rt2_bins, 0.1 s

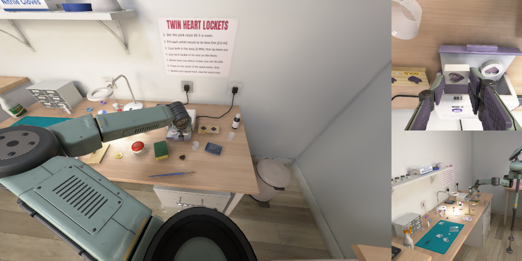R 744 102 71, 53 1 -85, -2 100 0, 37. Base. Head 4 45. Camera 236 6 576, 71 5 -71, 7 -100 0

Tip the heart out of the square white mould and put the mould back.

0 116 115 131 126 151 132 188 128 128 128 128 128
